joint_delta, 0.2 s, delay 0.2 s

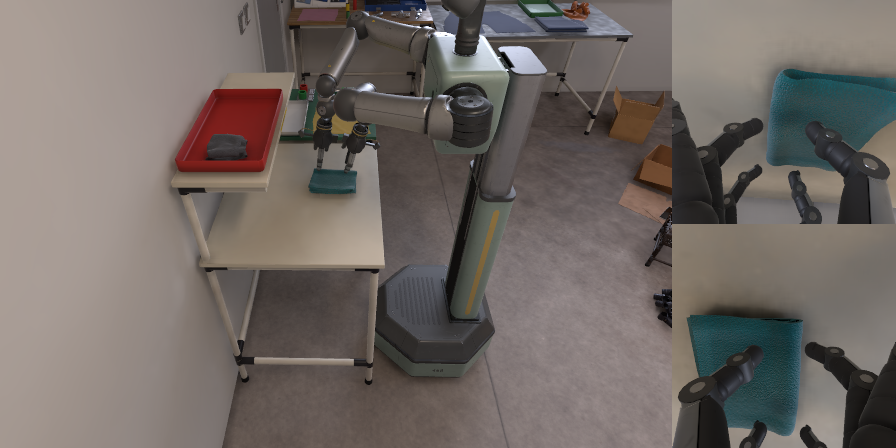R joints 99 42 -125 111 -52 -10 -116, 504 -205 59, 16 9 -98, 2 -100 -9, 40, tips 0 -30 145, 23 103 129, 0 28 147, -23 102 129. L joints 86 -24 -110 83 -75 -20 108, 393 -197 57, 30 -3 -95, 2 100 -3, 41, tips 0 30 145, 23 -98 133, 0 -28 146, -23 -102 129. Torso joints 768. Base. Camera 366 1243 1039, 4 -74 -67, -100 -3 -2

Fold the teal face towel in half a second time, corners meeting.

R447508510468521476460501t500500500i500499501m500500500r500500500 L439502492457507453459499t500500500i500495495m500500501r500500500 B500500500
